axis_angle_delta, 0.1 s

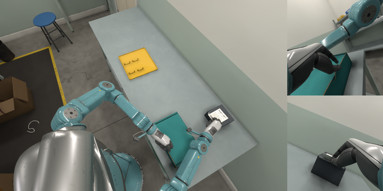R 758 -10 91, 61 39 -69, 76 -4 65, 0, tips 15 43 123, 17 52 125, 6 44 67. L 421 -27 93, 7 -50 -86, -57 69 -45, 1, tips 15 -35 124, 16 -59 126, 6 -43 74. Base. Camera 282 -81 939, 19 43 -88, 89 -46 -3

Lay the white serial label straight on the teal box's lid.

right position: -0.1 0.0 0.0; rotation: -0.01 0.91 0.41 0.2; gripper: 0.0; thumb: 0.4 3.0 -1.6; index: 0.7 -3.4 -2.1; middle: 0.0 0.0 -0.3
left thumb: 0.0 0.0 0.0; index: 0.0 0.0 0.0; middle: 0.0 0.0 0.0
base: 0.0 0.0 0.0
